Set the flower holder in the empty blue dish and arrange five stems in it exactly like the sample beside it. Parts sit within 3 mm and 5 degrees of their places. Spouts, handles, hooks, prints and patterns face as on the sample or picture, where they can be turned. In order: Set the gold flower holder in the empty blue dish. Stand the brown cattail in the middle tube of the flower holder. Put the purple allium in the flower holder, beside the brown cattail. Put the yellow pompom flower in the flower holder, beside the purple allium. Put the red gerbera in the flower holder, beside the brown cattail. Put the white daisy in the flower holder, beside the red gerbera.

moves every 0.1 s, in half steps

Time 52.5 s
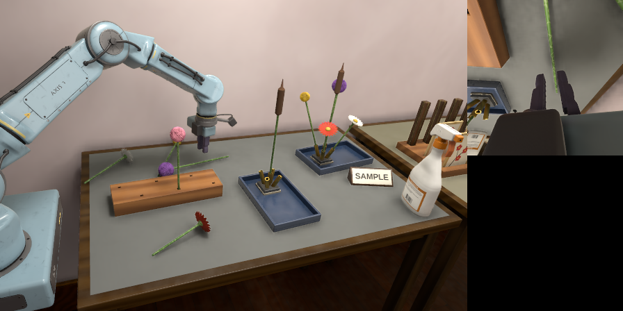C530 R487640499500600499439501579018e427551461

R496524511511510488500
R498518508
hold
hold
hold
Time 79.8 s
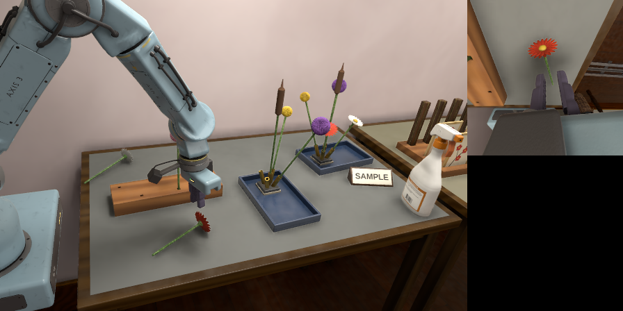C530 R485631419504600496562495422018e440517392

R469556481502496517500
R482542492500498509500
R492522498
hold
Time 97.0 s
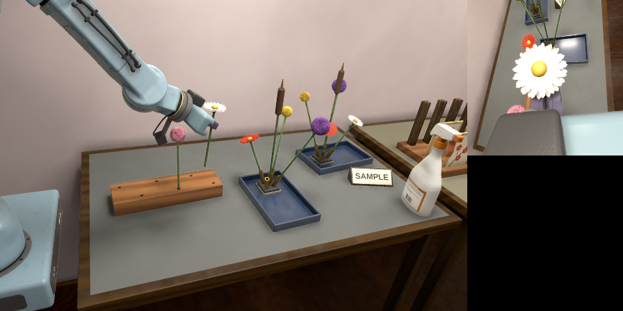C530 R497589444571553546552506415004e407501399

R588524510529510480500
R586530513528510481500e591546550
R585538519528510481500
R584544526527508483500
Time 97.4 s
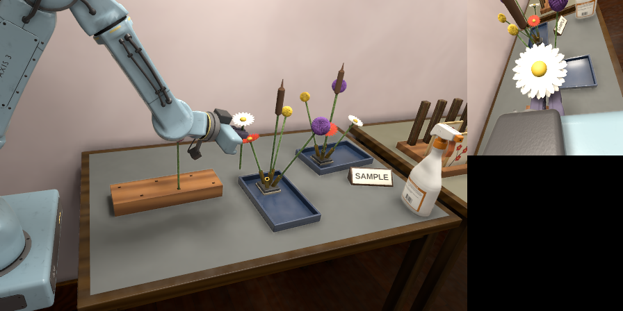C530 R516596447580532550547516413004e426511409

R580548525522506485500
R571548528518504487500
R555542525514502492500
R537532520509502496500
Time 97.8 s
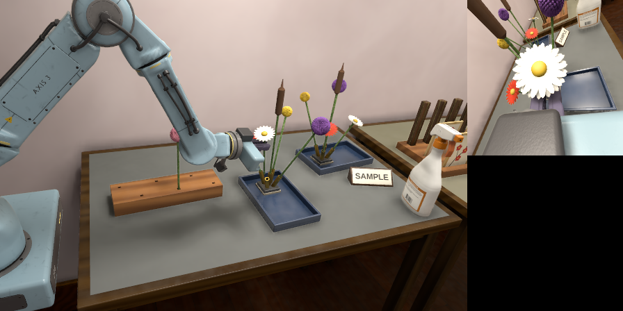C530 R530605452584519551547523415004e444525416

R518516512
hold
hold
hold
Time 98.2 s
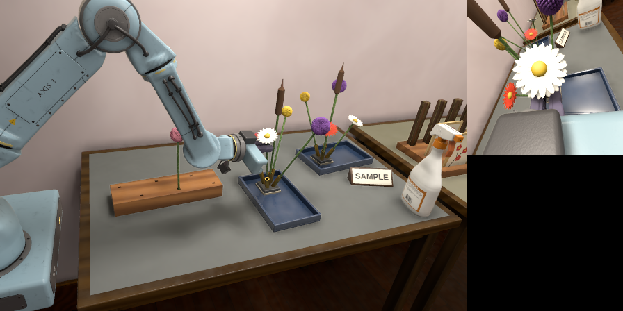C530 R532607453584518551547524415004e446528417

R501510503
R502520505
R503522506
R503516506
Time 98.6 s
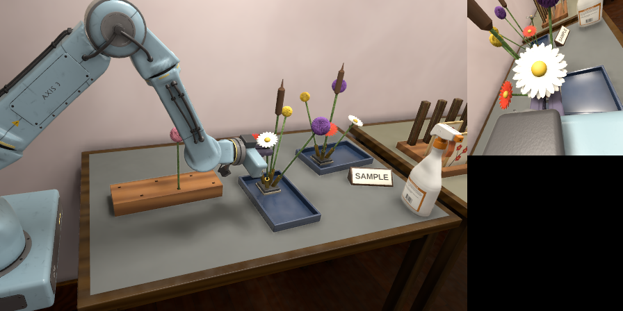C530 R532610454584518551546524415004e448530418

R502514505
R501516507
R502518508
R504522509
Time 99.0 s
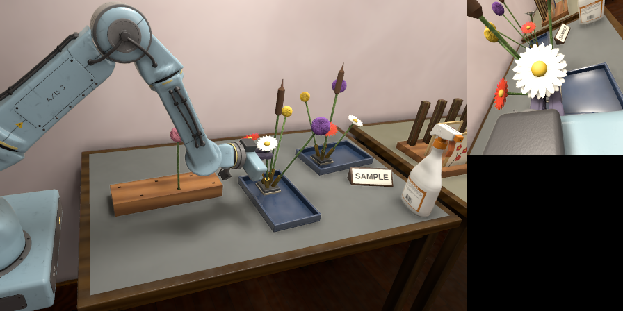C530 R533614456584518551546524415004e450533419

R504526509
R503528511
R504528509
R503520506
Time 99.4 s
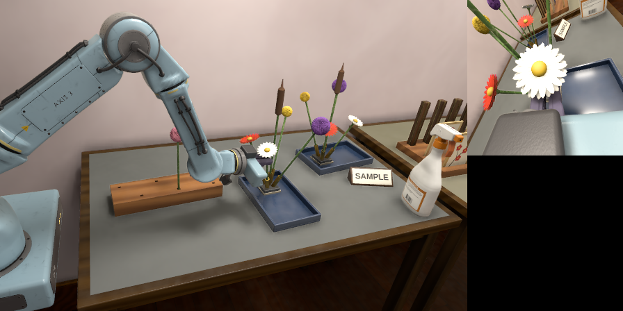C530 R534620458584518551547524415004e453538421

hold
hold
R499502502500500500512
hold
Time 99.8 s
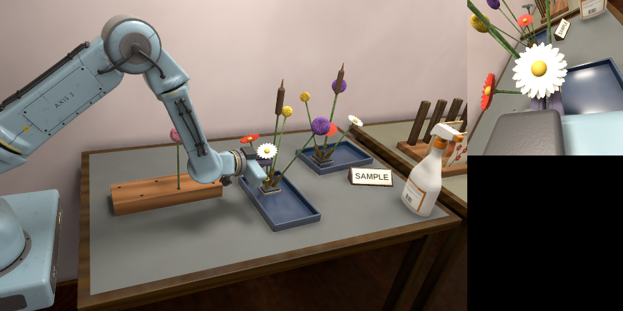C530 R534620458584518551546524415007e454539422

hold
hold
hold
hold
R490496497
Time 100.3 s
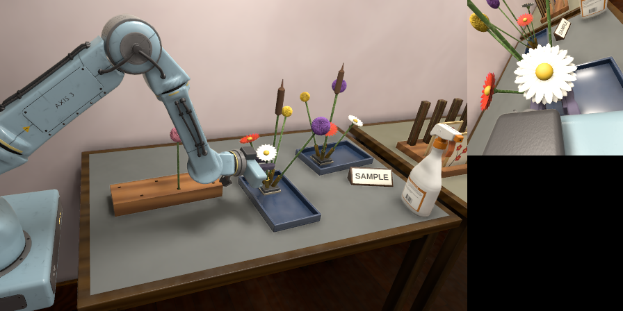C530 R534621458584518551546524415018e454539422

R476494494
R462490486e485482499
R453488477e481474494
R441480466e476464482
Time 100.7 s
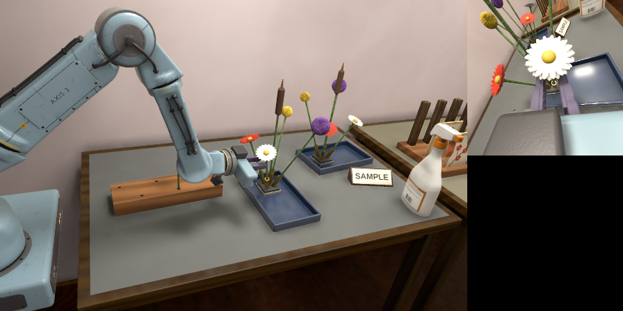C530 R526618455584518551547524415018e450534421

R436474458e471458475
R439470462e471460475
R447472468e471464477
R457478474e477472483
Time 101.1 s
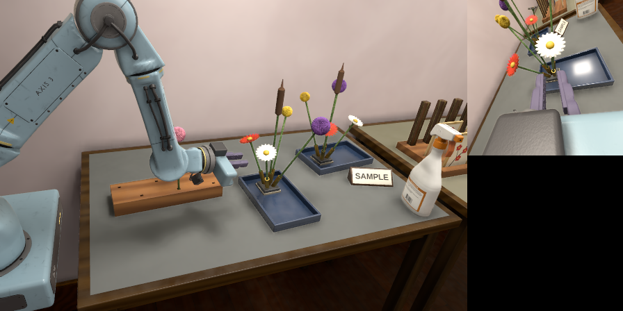C530 R513612447584518551546524415018e444526416

R471486482
R485494490
hold
hold
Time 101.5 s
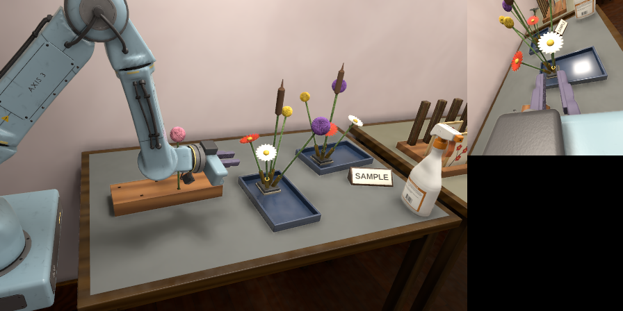C530 R509611444584518551546524415018e442523414

hold
hold
hold
hold
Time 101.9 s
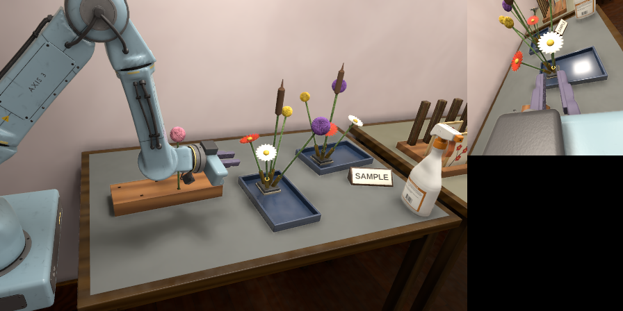C530 R509611444584518551546524415018e442523414

hold
hold
hold
hold
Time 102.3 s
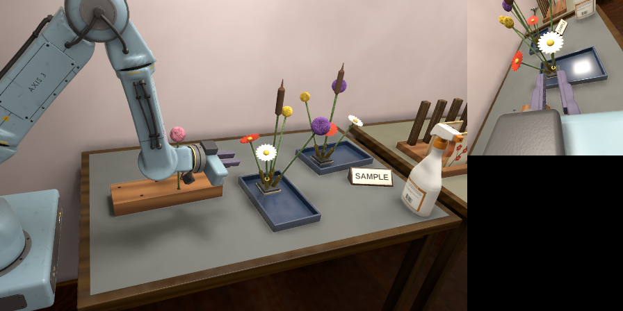C530 R509611444584518551546524415018e442523414

done
